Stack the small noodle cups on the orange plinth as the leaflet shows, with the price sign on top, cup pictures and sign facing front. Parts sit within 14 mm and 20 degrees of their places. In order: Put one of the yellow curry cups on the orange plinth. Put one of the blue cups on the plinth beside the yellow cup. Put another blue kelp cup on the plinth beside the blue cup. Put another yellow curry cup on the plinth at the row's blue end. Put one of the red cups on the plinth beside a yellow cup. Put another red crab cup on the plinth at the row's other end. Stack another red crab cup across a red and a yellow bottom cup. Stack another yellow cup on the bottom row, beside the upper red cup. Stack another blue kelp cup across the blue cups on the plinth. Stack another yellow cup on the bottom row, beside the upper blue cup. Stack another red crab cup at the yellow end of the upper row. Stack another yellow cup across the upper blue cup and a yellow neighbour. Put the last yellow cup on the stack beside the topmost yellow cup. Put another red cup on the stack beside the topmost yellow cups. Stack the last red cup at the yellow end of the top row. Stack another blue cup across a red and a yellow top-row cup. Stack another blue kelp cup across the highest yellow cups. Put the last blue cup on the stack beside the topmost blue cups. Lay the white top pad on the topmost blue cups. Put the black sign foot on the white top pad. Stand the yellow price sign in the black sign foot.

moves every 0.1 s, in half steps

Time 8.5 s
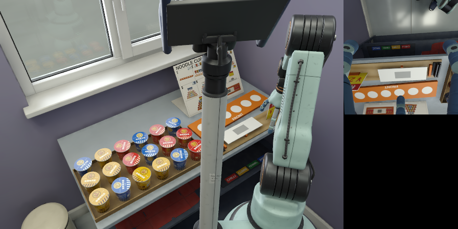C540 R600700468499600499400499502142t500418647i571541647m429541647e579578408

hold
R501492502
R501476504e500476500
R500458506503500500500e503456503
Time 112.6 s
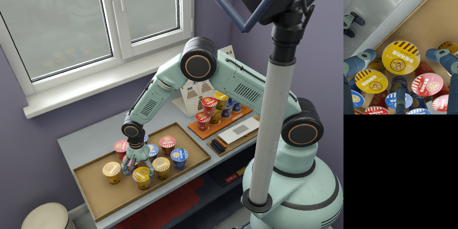C540 R456727428500600500422500563091t500446647i547527647m454527647e513599423

R500542500
R500546500
R499538498
R500532500
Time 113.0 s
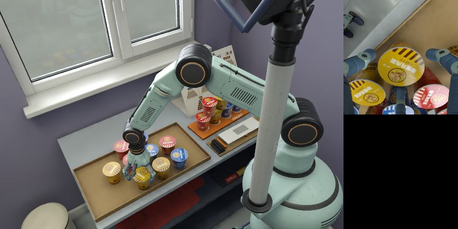C540 R456736428500600500422500562091t500446647i547527647m454527647e509605423

R500524500
R500512500
hold
hold
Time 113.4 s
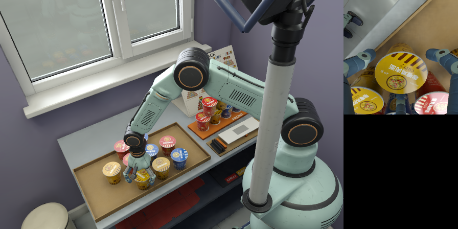C540 R456740428500600500422500562091t500446647i547527647m454527647e508607423

Rt500505500i496497500m504497500
hold
Rt500505500i496498500m504497500
Rt500505500i496498500m504498500
Rt500505500i496498500m504498500
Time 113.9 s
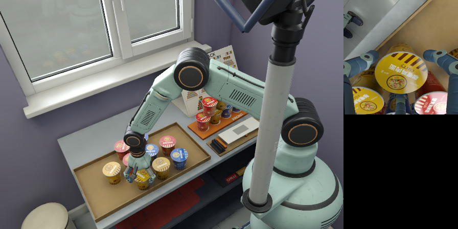C540 R456740428500600500422500562081t500452647i543525647m458524647e508607423

Rt500505500i496498500m504498500
Rt500505500i496498500m504498500
Rt500505500i496498500m504498500
Rt500501500i496497500m504498500
Rt500502499i497498499
Rt500506499i492495499m508495499
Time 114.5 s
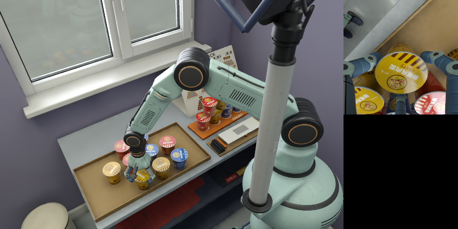C540 R456740428500600500422500562072t500457647i539522647m462522647e508607423

Rt500511498i487493497m513492497
R500496500t500511498i487493497
R500472500i487493497
R500444500
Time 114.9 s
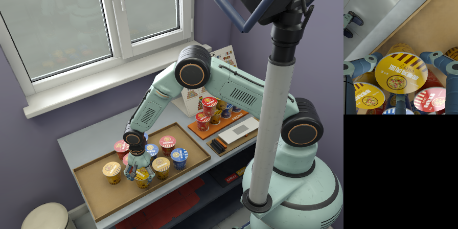C540 R456735428500600500422500562069t500458646i537522646m463521647e509605423

R500422500
R503414503
R512426511
R521442521500498500500
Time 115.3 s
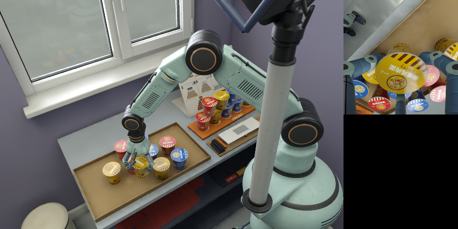C540 R458719430500600500422500562069t500458646i537522646m463521647e516594423

R536454538500494500500
R553460554500490500500
R568466568500486497500
R580470579500482497500
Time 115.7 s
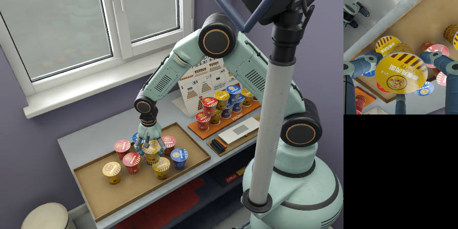C540 R471710443500600500416500555069t500458646i537522646m463521647e526584428

R588472585502480499500
R591474588502478499500
R591474588502476499500
R589474589502474499500
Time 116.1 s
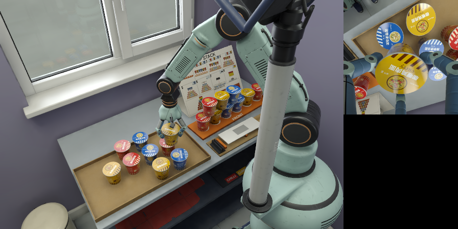C540 R491704462499600500408499539069t500458646i537522646m463521647e540576437

R588474588500474497500
R589474589500472497500
R589474589502472499500
R591474591502470499500
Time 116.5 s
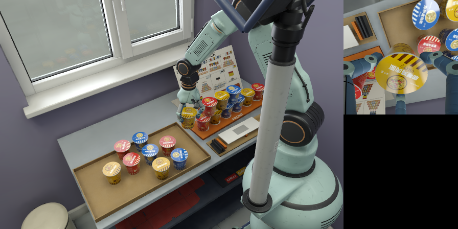C540 R510698482499600499402499519069t500458646i537522646m463521647e552571443

R592476590502468496500
R589476589503470497500
R589480589502470499500
R592486592500470497500
